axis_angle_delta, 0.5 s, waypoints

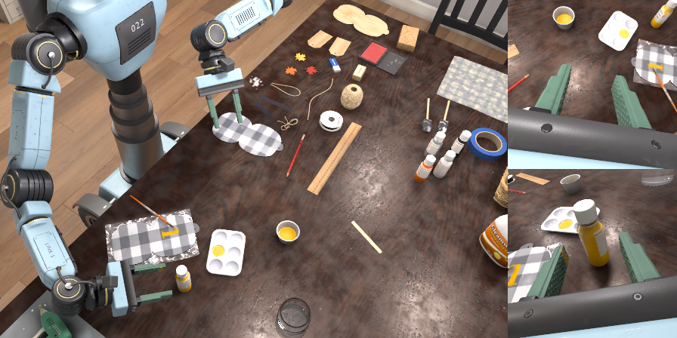R 536 -430 830, 57 77 -29, 80 -59 0, 60. L 449 -59 998, 58 -41 -71, -63 -78 -7, 48. Camera 916 -687 1885, -30 50 -81, 82 57 4

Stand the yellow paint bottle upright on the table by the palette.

right position: -2.7 -3.9 5.6; rotation: -0.83 0.56 0.02 13.0
left position: 0.0 0.0 0.0
